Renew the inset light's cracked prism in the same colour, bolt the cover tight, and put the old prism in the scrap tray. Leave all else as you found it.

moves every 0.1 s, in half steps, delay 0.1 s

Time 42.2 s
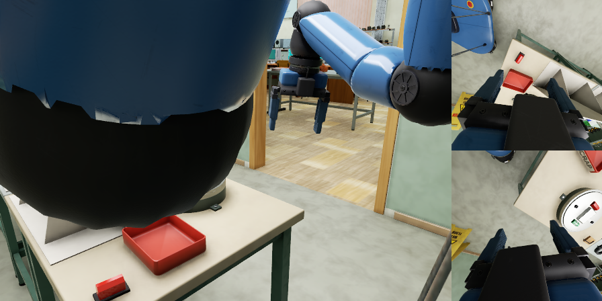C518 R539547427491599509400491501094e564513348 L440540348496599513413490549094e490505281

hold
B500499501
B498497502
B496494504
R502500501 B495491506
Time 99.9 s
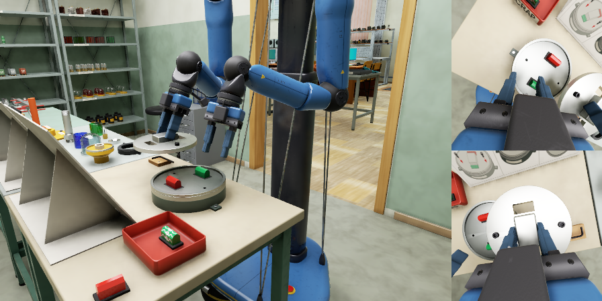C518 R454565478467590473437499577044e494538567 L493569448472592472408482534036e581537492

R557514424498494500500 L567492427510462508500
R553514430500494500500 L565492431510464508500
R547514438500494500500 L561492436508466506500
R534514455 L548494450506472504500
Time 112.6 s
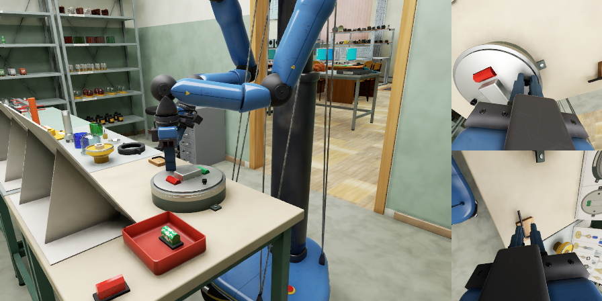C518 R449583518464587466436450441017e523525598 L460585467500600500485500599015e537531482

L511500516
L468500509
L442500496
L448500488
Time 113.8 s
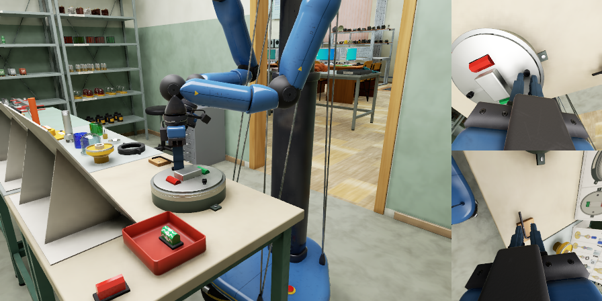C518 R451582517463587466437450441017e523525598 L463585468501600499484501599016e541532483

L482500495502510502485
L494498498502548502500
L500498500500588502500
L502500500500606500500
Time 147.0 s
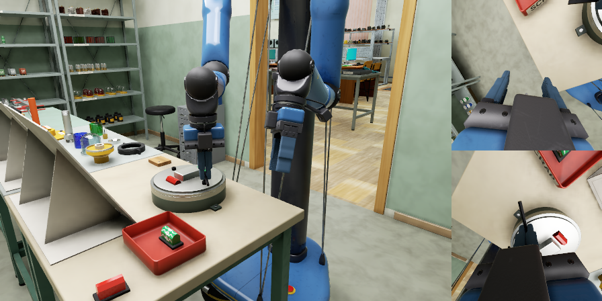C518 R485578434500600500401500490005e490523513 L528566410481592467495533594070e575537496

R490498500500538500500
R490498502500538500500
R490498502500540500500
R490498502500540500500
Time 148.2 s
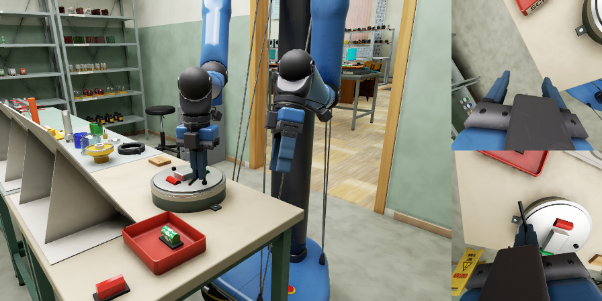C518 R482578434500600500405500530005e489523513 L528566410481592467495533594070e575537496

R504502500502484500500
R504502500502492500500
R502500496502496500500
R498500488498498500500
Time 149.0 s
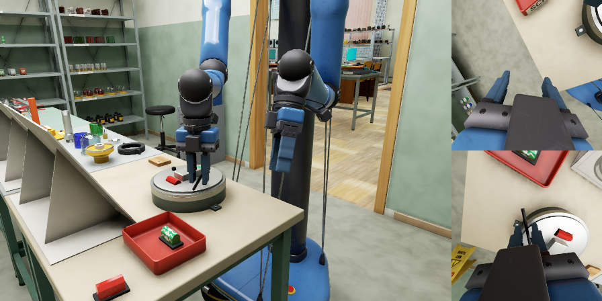C518 R482579428499600497402500519022e489521511 L528566411481592467495533594070e575537496

R491502476494504500500
R478500493496528500500
R464498511498554498500
R457500522500564496500
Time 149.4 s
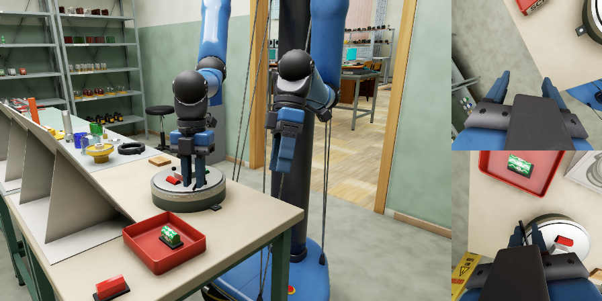C518 R478580425499600493406502534023e488519508 L528566410481592467495533594070e575537496

R455502530500566496500
R452504536502566498500
R456504542502566498500
R460504548502568498500
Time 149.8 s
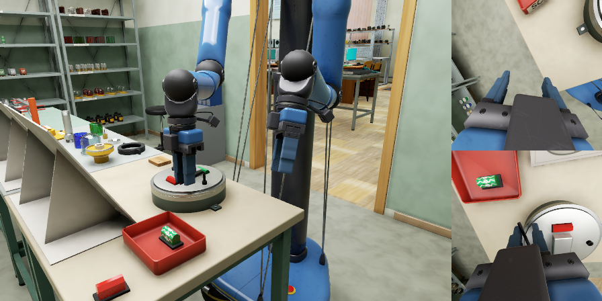C518 R473579429500600492432506573025e485522512 L529566410481592467495533594070e576537496

R468504551504566498500
R476504543504548500500
R483506535504526500500
R485506527506514502507
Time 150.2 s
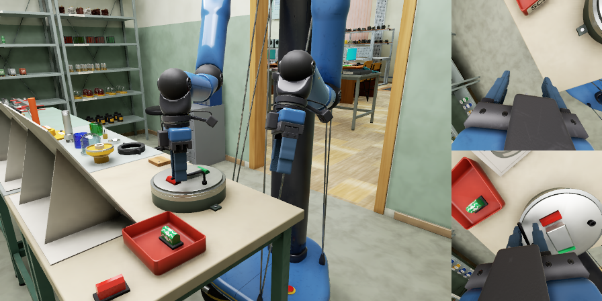C518 R469579434500600490465509593025e484526519 L528566410481592467495533594070e575537496

hold
hold
hold
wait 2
R492504508506482504500
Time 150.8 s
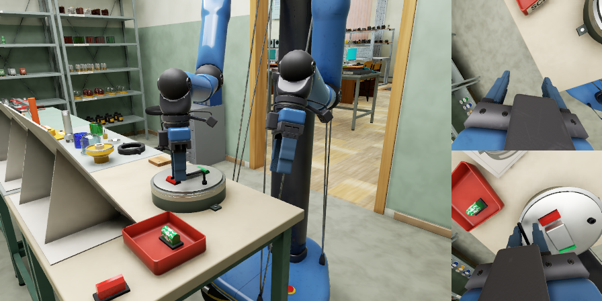C518 R469579434500600490467509594025e484526519 L528566410481592467495533594070e575537496

R498504492504460504500
R505504482492460494500
R509502478475470481500
R509502482459484466500
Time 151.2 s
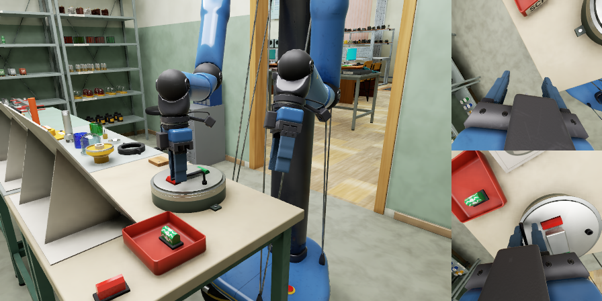C518 R469580433503599489448511585022e484524517 L527566411481592467495533594070e575537496

R504500488448494452500
R500498492442498446500
R498496496442502446500
R496496498446504450500
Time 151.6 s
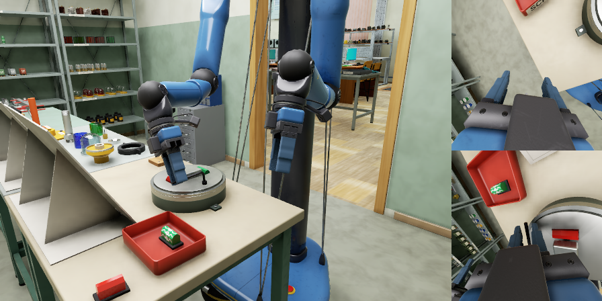C518 R470580429539579452456562565022e479531532 L528566410481592467495533594070e575537496

R494496498454504456478
R496498498471504473500
hold
hold
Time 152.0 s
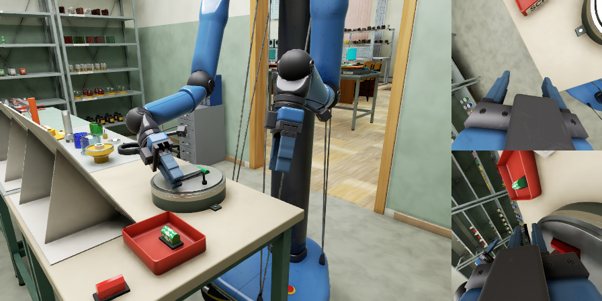C518 R469579429554551433476586546022e477532535 L527566411481592467495533594070e575537496

hold
hold
hold
hold
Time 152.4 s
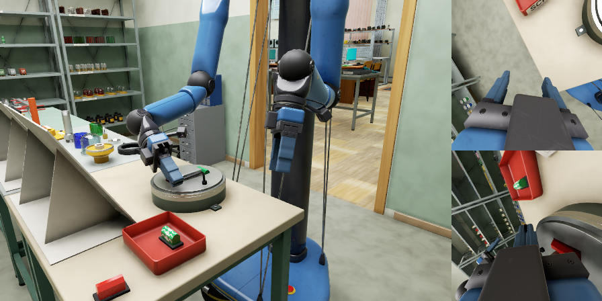C518 R469579428554550432477586545005e477532536 L528566410481592467495533594070e575537496

R502494502498500504500
R502488502494500508500
R502482502494500508500
R502476502496500508500
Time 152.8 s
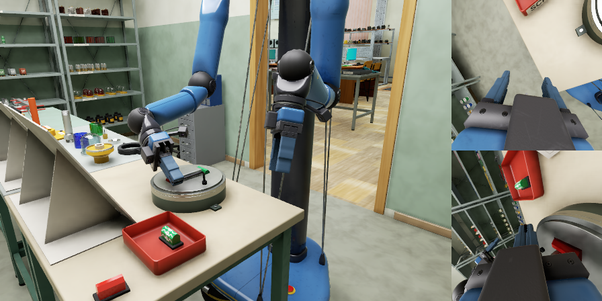C518 R469578429552550431474586543005e478533537 L528566410481592467495533594070e575537496

R502470504510496512500
R500466510525492521500
R491476534539482534500
R481492567550470544500
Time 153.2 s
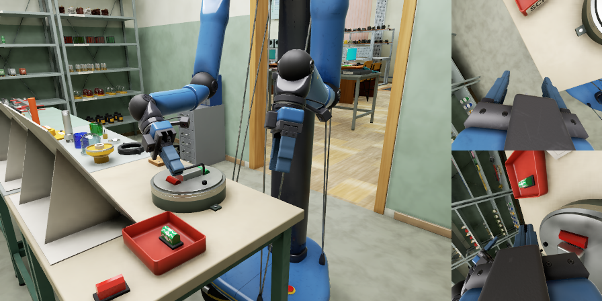C518 R470572430548560436463580548005e479533537 L528566411481592467495533594070e575537496

R472506593554462552500
R468514609552456556500
R465516613546452560500
R462514611538450562500
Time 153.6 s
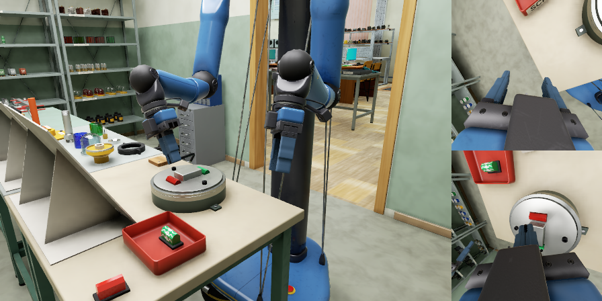C518 R463573452525595481421532553005e481532535 L527566410481592467495533594070e575537496

R462512609528448557500
R462510605522444553500
R464510601514438549500
R464510599506434544500
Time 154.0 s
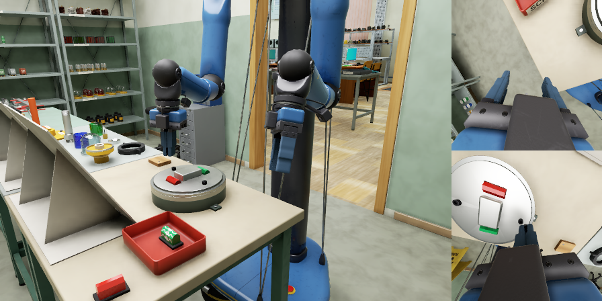C518 R456575472490600501403490524005e487536545 L528566410481592467495533594070e575537496

R466510597501432536500
R470510595497430530500
R474514589493430524500
R481520583491434520500
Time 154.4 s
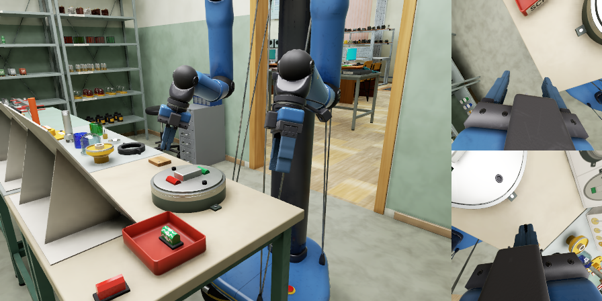C518 R449577493465593489411464474005e497537573 L528566410481592467495533594070e575537496

R491528566491450516500
R500534550494466512500
R507540536496478506500
R511544526498488504500
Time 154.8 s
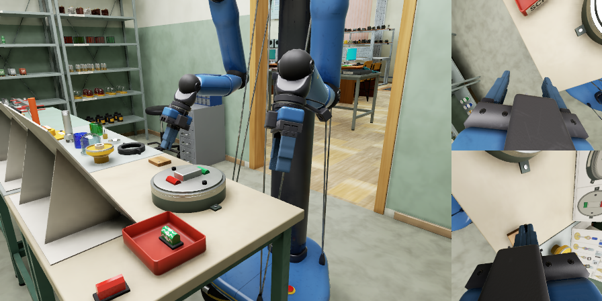C518 R446583508462588469432452445005e513531592 L528566411481592467495533594070e575537496

R511544518500494502500
R511538514
R508520508
hold
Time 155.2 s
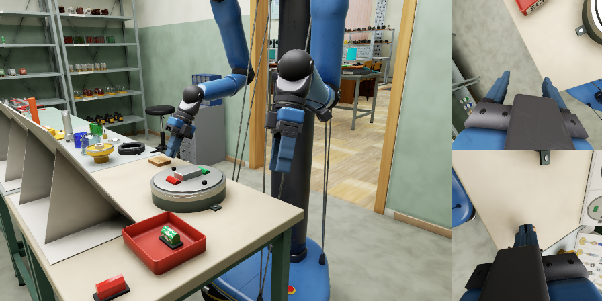C518 R449592513463587466437450441005e518528596 L528566410481592467495533594070e575537496

R500500500
hold
hold
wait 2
R500506500498500500500
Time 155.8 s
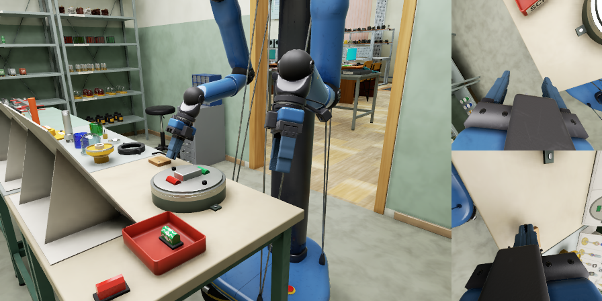C518 R449593513463587466436450441005e518528596 L528566410481592467495533594070e575537496

R500514500
R500516500
R500512500500498498510
R500508500500498498509
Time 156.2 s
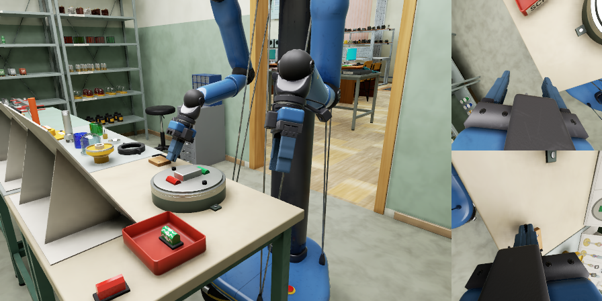C518 R449596513463587466436450441005e518528595 L528566411481592467495533594070e575537496

R500504500
hold
R500500500
hold
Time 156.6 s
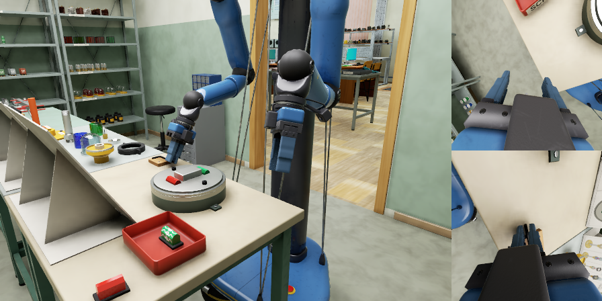C518 R449597513464587465436450441014e518528595 L528566411481592467495533594070e575537496

hold
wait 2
R504488504
R510474510
R514464513500504498500
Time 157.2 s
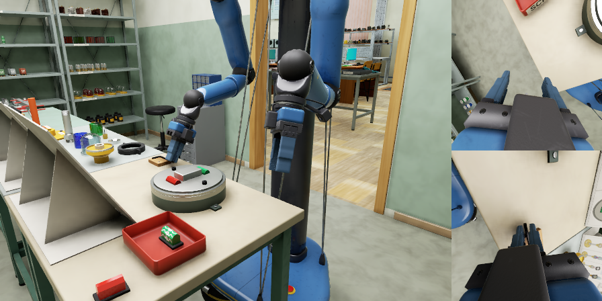C518 R449595514464587465436450441014e518528595 L528566410481592467495533594070e575537496

R510456512500508494540
R490442508502512490540
R466434501505516486540
R440440488505518486540
